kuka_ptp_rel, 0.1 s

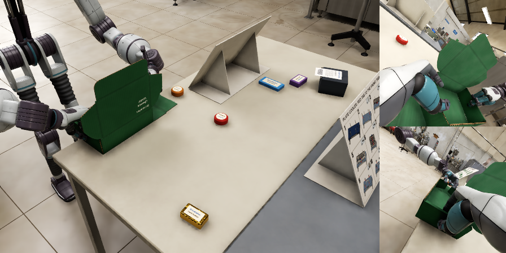R joints 37 34 -36 84 91 -75 -72, 616 -135 850, -2 23 -97, -3 97 23, 2, tips 22 43 152, 24 76 154, 9 56 78. L joints 7 21 -6 95 89 -44 11, 603 118 875, 5 -97 -25, -100 -6 5, 25, tips 22 -27 153, 22 -89 155, 9 -54 93. Torso joints 569. Base. Camera 1503 -543 1618, -52 57 -63, 74 67 0

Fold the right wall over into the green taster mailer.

R: PTP_REL {A1 -1.63, A2 -1.54, A3 3.17, A4 -3.54, A5 6.05, A6 -1.66, A7 -5.82}
R: GRIP(0.0)
R: SET_thumb({thumb_x 0.4, thumb_y -1.5, thumb_z 0.2})
R: SET_index({index_x 0.1, index_y -1.0, index_z -1.1})
L: GRIP(27.1)
